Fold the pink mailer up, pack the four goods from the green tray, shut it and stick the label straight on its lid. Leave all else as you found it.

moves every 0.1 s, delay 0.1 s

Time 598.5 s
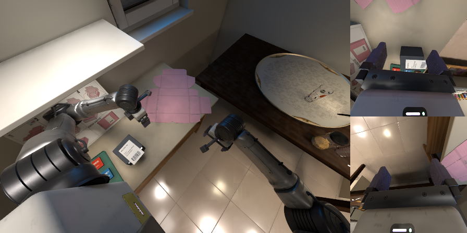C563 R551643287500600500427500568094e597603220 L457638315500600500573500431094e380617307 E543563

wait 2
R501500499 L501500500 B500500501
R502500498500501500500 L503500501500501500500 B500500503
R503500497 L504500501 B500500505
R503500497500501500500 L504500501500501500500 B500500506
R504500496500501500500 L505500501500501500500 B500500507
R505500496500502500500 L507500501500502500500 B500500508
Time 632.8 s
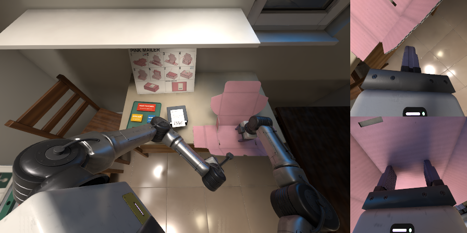C563 R603677305496600500500500400065e590603229 L557677269532582548556525421000e481638300 E543563

L485490520499503500500
L489485526497505501500
L499482524494507502500
L508482524492508503500
L512485523490510504500e497480522
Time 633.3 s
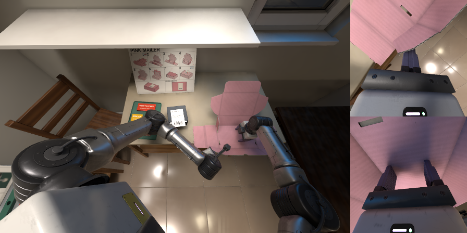C563 R603677305496600500500500400066e590603229 L554671278535584542550521416000e474634310 E543563

L518488521489511504500e502479519
L522490518489512504500
L527493511489512504500
L530497505489512504500
L532503497489511503500
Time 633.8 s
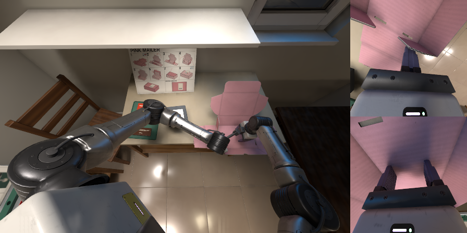C563 R603677305496600500500500400066e590603229 L564664289534592518530507405000e476624318 E543563

L530509491490510503500
L525516485494506502500
L519515485497502501540
L507492497499498500540
L497465514499494501540
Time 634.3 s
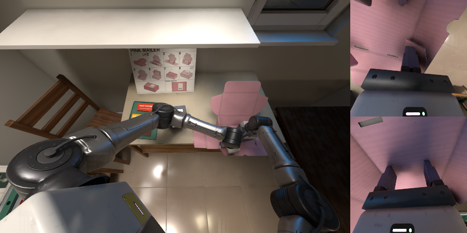C563 R603677305496600500500500400066e590603229 L579669285530595500516495401000e487623311 E543563

L492459521496486502540e497483517
L491470519494478504540
L492480515492472506540
L492485515490469507532
L492491515488469509500
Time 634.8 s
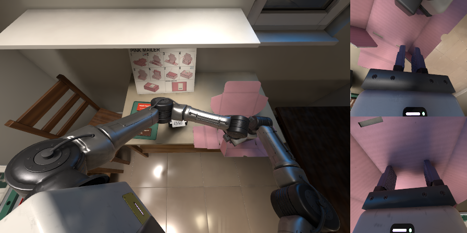C563 R603677305496600500501500400066e590603229 L577653294525597501546489412022e487617316 E543563

L491496515487471510500
L491499515485473512500
L490502516482474513500
L491504516481474514500
L491505516481475514500
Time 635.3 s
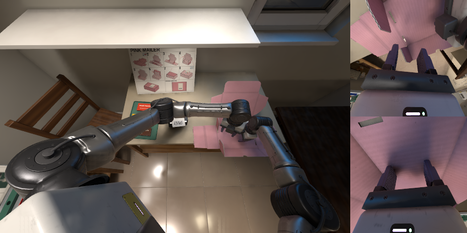C563 R603677305496600500501500400066e590603229 L573650303509598484586484452045e488618315 E543563

L493507517482477513500
L493511520483479512500
L494520524487483509500
L496527526491488506500
L497520516496494503500
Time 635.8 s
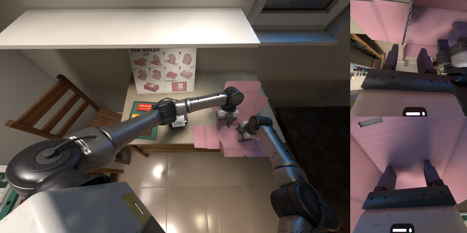C563 R603677305496600500501500400066e590603229 L569656313500589455600497494045e490618313 E543563

L499507505499498501500
hold
L499501499
L498502498500500500464
L499509495
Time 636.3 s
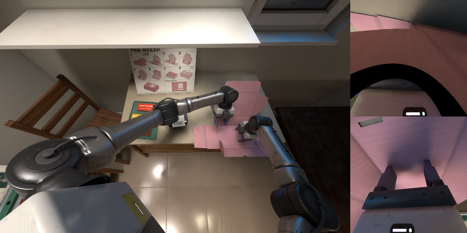C563 R603677305496600500501500400066e590603229 L569660318500587451600500500045e492617313 E543563

L499516490
L499520487
L499519488501500500500
L499515489504500500500e497506497
L499510489507500500500e494505500
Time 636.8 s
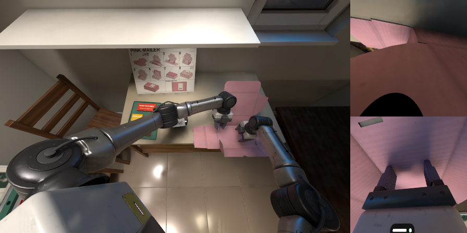C563 R603677305496600500501500400066e590603229 L569668314500588452600500500024e491620310 E543563

L499508489510500500500
L498509488512500500500
L498510487514500500500
L498511488514500501500
L498513489514500501500
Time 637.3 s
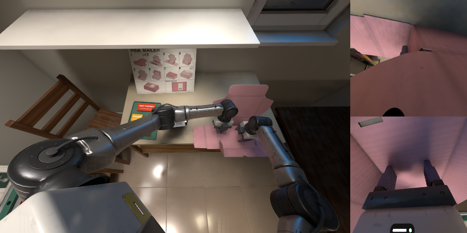C563 R603677305496600500501500400066e590603229 L569672309500595470600499500009e488624310 E543563

L498513491513500500500
L498514493508500500500
R498504495500500502460 L498513496504500500500
R499483492501500502460 L497511498
R500461487503500501460 L497508500499499501537
